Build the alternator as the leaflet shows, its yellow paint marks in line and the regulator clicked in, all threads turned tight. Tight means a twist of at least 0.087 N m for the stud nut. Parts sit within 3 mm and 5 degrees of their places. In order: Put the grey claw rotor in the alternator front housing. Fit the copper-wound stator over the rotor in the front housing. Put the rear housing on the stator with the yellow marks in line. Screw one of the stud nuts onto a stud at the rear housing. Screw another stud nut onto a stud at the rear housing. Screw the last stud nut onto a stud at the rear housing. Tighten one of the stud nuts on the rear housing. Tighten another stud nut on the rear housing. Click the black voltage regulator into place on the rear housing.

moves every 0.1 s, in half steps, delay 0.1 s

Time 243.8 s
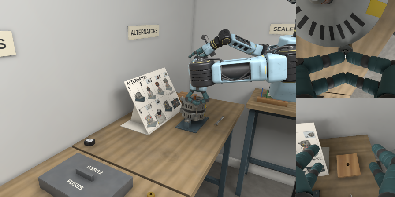C520 R576562605439561550563500578087t519448631i519552631m481552631r481448631e681554590 L561610513491599486586501449000t519508608i519491608m481495607r481505607e550549447

L489502517499650501500
Lt500495496i500509494m500507495r500493495
L501502499500504500500t500500501i500501500m500500499r500501500
L508502486500418500500t500502500i500498500m500498500r500502500
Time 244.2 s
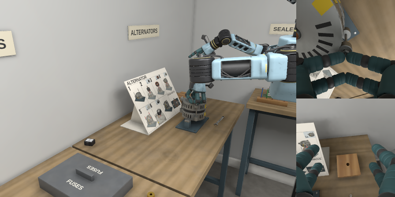C520 R576562605439561550563500578087t519448631i519552631m481552631r481448631e681554590 L559610516483598495529501404000t519508608i519491608m481494607r481505607e549546445

L513502482500368500500t500505500i500495500m500496500r500504500
L518502481500350500500t500507500i500493500m500494500r500506500
L519500485500348500500i500493501m500494501r500506501e507530504
L524498489500348500500t500502500i500498500r500505501
